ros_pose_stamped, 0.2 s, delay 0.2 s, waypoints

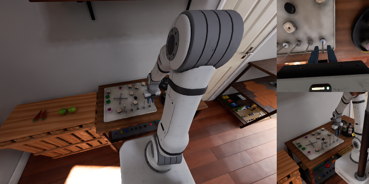R 392 -49 949, -1 0 -100, 0 -100 0, 24. Base. Camera 0 133 1527, 65 -14 -74, -22 -98 0
pose: {position: {x: 0.3919, y: -0.0492, z: 0.9485}, orientation: {x: 1.000, y: 0.000, z: -0.005, w: 0.001}}
gripper: {position: 0.0241}
base: {forward: 0.0000, left: 0.0000, turn_left: 0.000}

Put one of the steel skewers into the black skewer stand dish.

pose: {position: {x: 0.3921, y: -0.0491, z: 0.9228}, orientation: {x: 1.000, y: 0.000, z: 0.000, w: 0.000}}
base: {forward: 0.0012, left: 0.0000, turn_left: 0.000}
